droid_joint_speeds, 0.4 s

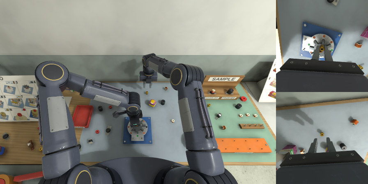R joints -12 74 1 47 -23 65 22, 644 -64 891, 1 0 -100, 0 -100 0, 30. L joints 8 63 43 113 -77 59 -172, 376 24 877, 0 0 -100, 98 18 0, 16. Torso joints 583. Base. Head 0 52. Camera 49 0 1590, 61 0 -79, 0 -100 0

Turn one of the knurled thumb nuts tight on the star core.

[0.00, 0.00, 0.00, 0.00, 0.00, 0.00, 0.00, 0.72, 0.00, 0.00, 0.00, 0.00, 0.00, 0.00, 0.00, 0.72, 0.000, 0.000, 0.000, 0.000, 0.00, 0.00]
